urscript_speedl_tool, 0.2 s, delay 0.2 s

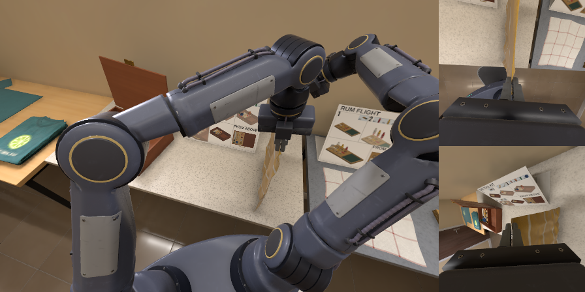R 240 352 545, -59 73 34, 71 68 -21, 2. L 160 349 291, 17 99 2, 95 -16 -27, 2. Base. Head -14 50. Camera 765, 0 77 64, 100 0 0

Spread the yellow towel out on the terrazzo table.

speedl(in_tool([-0.032, -0.047, 0.232, -0.34, -0.14, -0.04]), a=5) # right
rq_move(255) # right
speedl(in_tool([-0.006, -0.194, 0.143, 0.15, -0.03, 0.02]), a=5) # left
rq_move(255) # left
set_base([0.000, 0.000, 0.00])
set_head([0.00, 0.00])
